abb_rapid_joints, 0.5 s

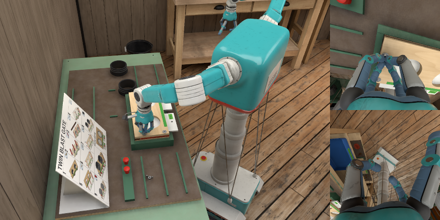R joints 26 107 -19 134 -73 83 51, 287 -400 213, 0 0 -100, -99 11 0, 27, tips 0 -20 111, 96 0 108, 0 21 111, -95 0 110. L joints 51 118 -79 126 -85 55 33, 259 518 108, 2 1 -100, 98 21 2, 2, tips 0 7 121, 9 0 122, 0 -8 121, -8 0 122. Torso joints 481. Base. Camera -357 1322 1135, 40 -63 -67, -84 -55 2
T_ROB_R: MoveAbsJ [26.4,107.2,-19.1,133.9,-73.0,82.6,50.6], vmax, fine, tool0;
T_ROB_R: g_MoveTo 27.1;
T_ROB_R: Set_thumb [0.0,-20.0,111.3];
T_ROB_R: Set_index [95.8,0.0,108.4];
T_ROB_R: Set_middle [0.0,20.5,111.3];
T_ROB_R: Set_ring [-95.0,0.0,109.7];
T_ROB_L: MoveAbsJ [50.5,118.0,-78.7,126.3,-84.8,55.1,32.9], vmax, fine, tool0;
T_ROB_L: g_MoveTo 1.7;
T_ROB_L: Set_thumb [0.0,7.0,121.5];
T_ROB_L: Set_index [8.6,0.0,121.7];
T_ROB_L: Set_middle [0.0,-8.1,121.0];
T_ROB_L: Set_ring [-8.3,0.0,121.7];
Set_torso [481.0];
Set_base [0.0,0.0,0.0];

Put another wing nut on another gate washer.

T_ROB_R: MoveAbsJ [26.3,107.4,-19.1,134.0,-72.9,82.4,50.5], vmax, fine, tool0;
T_ROB_R: g_MoveTo 27.3;
T_ROB_R: Set_thumb [0.0,-20.7,111.2];
T_ROB_R: Set_index [95.7,0.0,108.5];
T_ROB_R: Set_middle [0.0,20.5,111.1];
T_ROB_R: Set_ring [-96.7,0.0,108.0];
T_ROB_L: MoveAbsJ [50.6,118.4,-78.6,126.6,-84.4,55.2,32.6], vmax, fine, tool0;
T_ROB_L: g_MoveTo 12.9;
T_ROB_L: Set_thumb [0.0,15.2,123.1];
T_ROB_L: Set_index [15.6,0.0,122.7];
T_ROB_L: Set_middle [0.0,-15.2,123.1];
T_ROB_L: Set_ring [-15.3,0.0,122.7];
